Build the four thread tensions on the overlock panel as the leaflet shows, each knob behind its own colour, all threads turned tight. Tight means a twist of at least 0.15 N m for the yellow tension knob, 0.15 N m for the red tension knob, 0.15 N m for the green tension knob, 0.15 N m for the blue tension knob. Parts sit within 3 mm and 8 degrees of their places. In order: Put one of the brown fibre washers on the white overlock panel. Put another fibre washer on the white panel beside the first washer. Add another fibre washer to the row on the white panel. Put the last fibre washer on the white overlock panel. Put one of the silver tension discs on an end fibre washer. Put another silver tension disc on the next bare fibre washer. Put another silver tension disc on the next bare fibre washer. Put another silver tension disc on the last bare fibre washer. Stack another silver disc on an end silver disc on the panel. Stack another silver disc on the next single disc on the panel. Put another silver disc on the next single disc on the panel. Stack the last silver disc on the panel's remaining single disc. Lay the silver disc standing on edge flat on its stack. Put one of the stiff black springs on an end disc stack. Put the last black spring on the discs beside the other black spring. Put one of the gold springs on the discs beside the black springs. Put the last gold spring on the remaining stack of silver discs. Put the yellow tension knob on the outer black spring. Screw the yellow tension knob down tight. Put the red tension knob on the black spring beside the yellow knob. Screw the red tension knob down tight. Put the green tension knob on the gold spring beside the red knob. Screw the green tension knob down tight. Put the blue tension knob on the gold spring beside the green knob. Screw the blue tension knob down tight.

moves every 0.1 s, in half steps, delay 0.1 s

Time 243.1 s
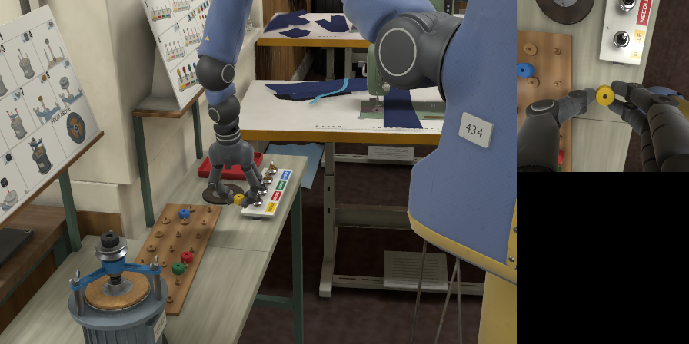C526 R479711647507599515598496482018t500479676i515521678m485519678e503521656

R536488574504508499500
R529492558
R521504541503502500500
R512512521503502500500
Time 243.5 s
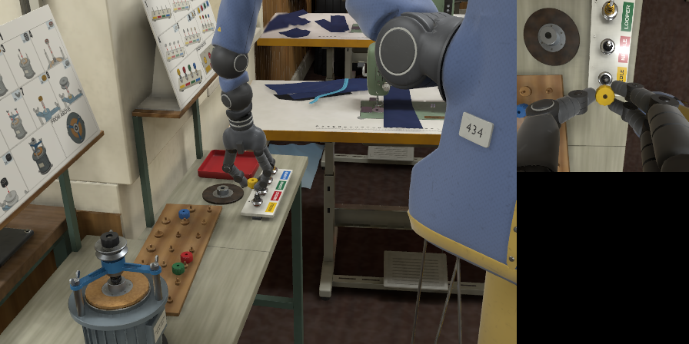C526 R486710662509598517597495478018t500479676i515521678m485519678e506518656

R507510507
hold
hold
hold
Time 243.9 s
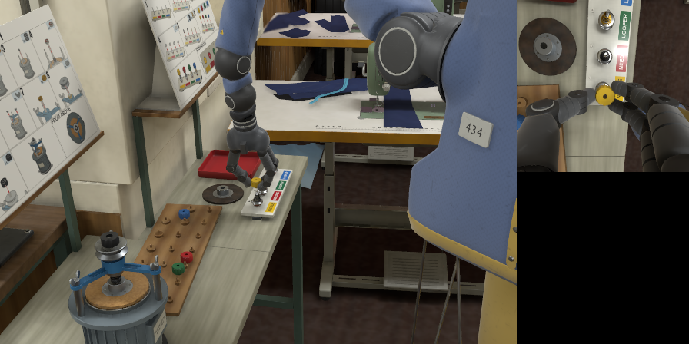C526 R488712665509598518597496477018t500479676i515521678m485519678e505519656

R501504499
R501510499
R501510499
R500506500
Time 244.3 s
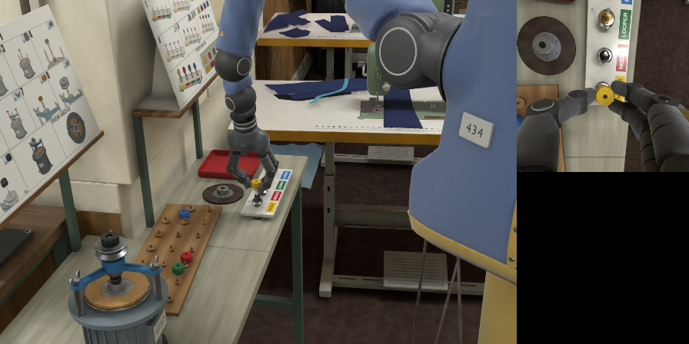C526 R488713665509598518597495477018t500479676i515521678m485519678e504521657

R500504500
R501506499
R501508499
R503508500500502500500i500484494
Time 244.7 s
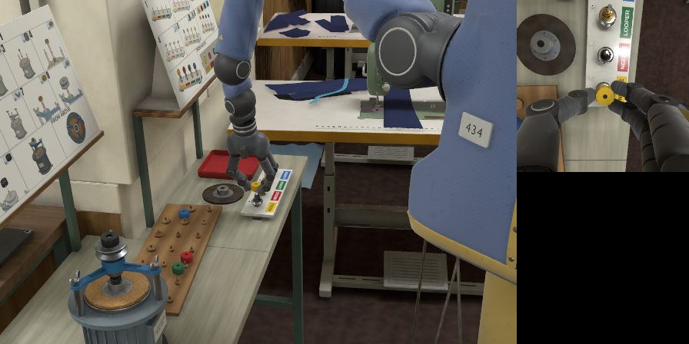C526 R487716665509598518597496477018t500479676i515521678m485519678e503523658

R503504500500516500500
R501500501500532500500i500483494m500488496
R501502501500538500500t500519492i500481492m500487495
R501502501500540500500t500521491i500479492m500485494
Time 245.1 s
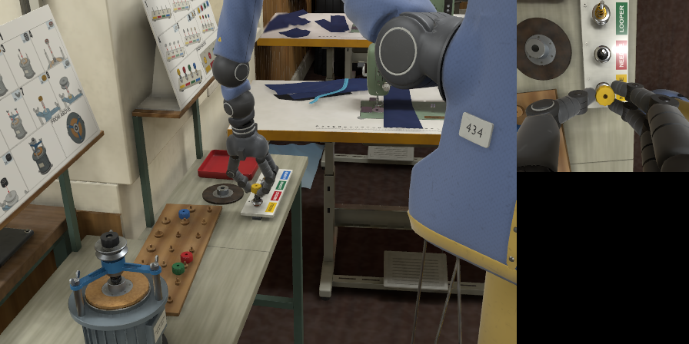C526 R487716665511598517594495465018t500480676i515521678m485519677e503524658

R501500501500540500500t500522490i500479491m500484494
R501500501500538500500
R501500501500538500500
R501500501500536500500
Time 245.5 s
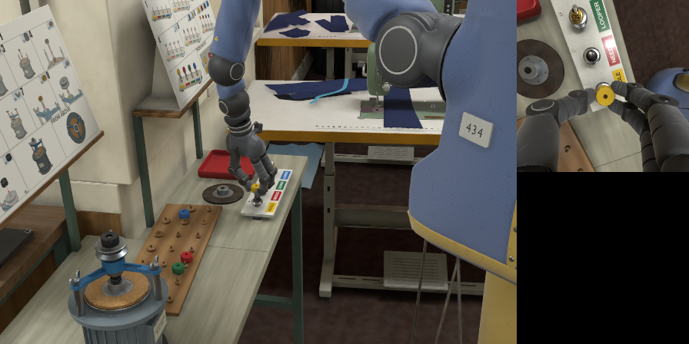C526 R487716665516598512577495437017t500480676i515520678m485519677e505525660

R503500500500524500500
hold
hold
Rt500516494i500484494m500488496
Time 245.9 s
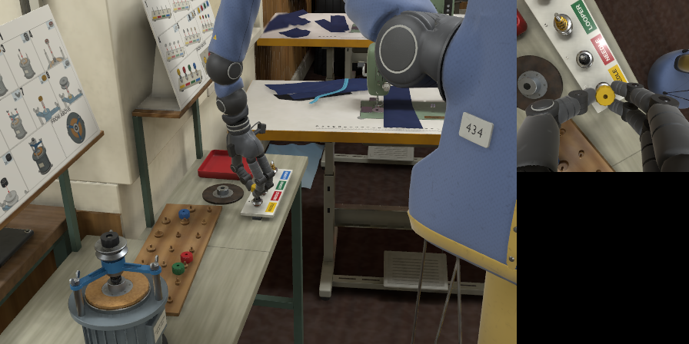C526 R487716665517598509568495426017t500480676i515520678m485519677e506526661

Rt500506498i500494498m500496499
Rt500499500i500501500m500501500
Rt500498500i500502500m500502500
Rt500497500i500503500m500503500
Rt500496500i500504500m500504500
Rt500494500i500505500m500506500
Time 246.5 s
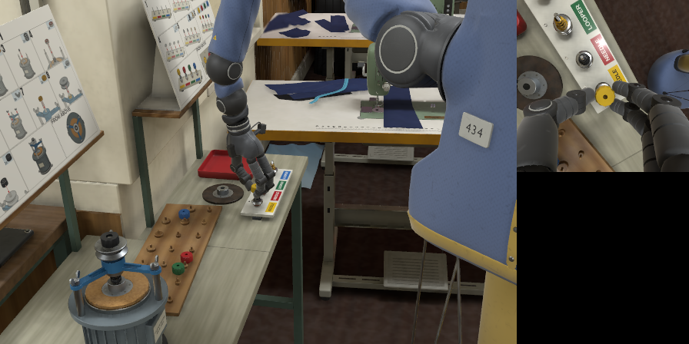C526 R487717665517598509568495427024t500476676i515524678m485522678e506526661

Rt500496500i500503500
hold
hold
R501498499500500503500
R503496500496500510500e520502514
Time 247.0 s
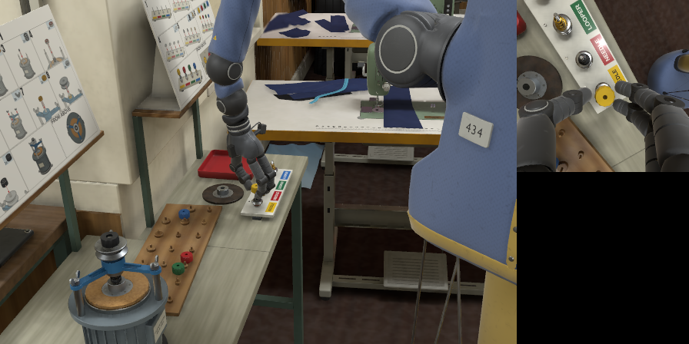C526 R487717665517598510568495426033t500472676i515527678m485527678e506526661

R506494500490500518500
R508492503487500524500
R508492503487492521500
R506494500490458513500
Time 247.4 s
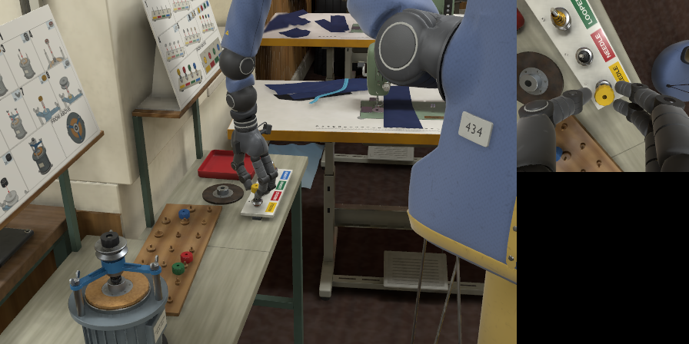C526 R488716665506600504568499427033t500472676i515527678m485527678e513523664

R501498496496422504500
R499498496500408500500
R500498497500406500500
R503498497499406499500
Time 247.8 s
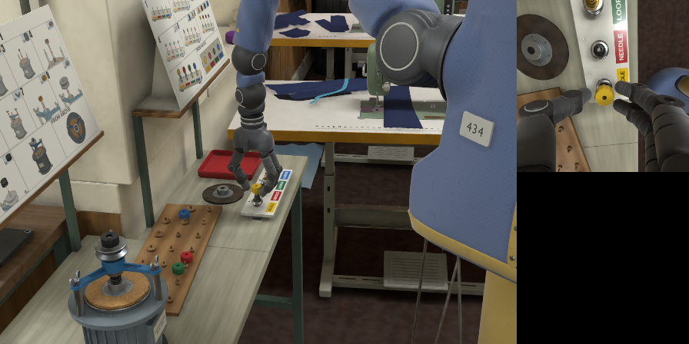C526 R488716665500600501597500477033t500472676i515527678m485527678e511521661

R503498497499404499500e473506487
R503496497500404500500
R503496497499404501500
R504498499500406500500
